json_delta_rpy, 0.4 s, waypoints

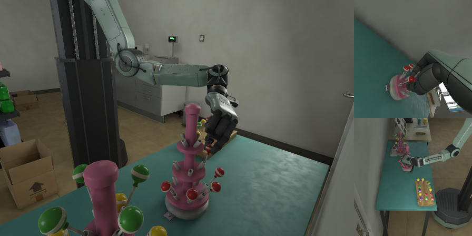R 625 168 139, 8 -51 -86, 91 -32 27, 11, tips 20 33 149, 21 73 150, 9 53 76, -14 51 67. Base. Camera 993 -219 418, -77 54 -35, 57 82 3

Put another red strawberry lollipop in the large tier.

{"arm": {"position": {"x": 4.7, "y": -15.0, "z": -26.5}, "rotation": {"roll": 0.1, "pitch": 0.8, "yaw": -0.2}, "grip": 0.00, "thumb": {"thumb_x": 0.8, "thumb_y": 9.0, "thumb_z": -2.4}, "index": {"index_x": 1.1, "index_y": -9.3, "index_z": -2.7}, "middle": {"middle_x": 0.0, "middle_y": -0.5, "middle_z": 0.4}, "ring": {"ring_x": 0.0, "ring_y": -0.4, "ring_z": 0.7}}}
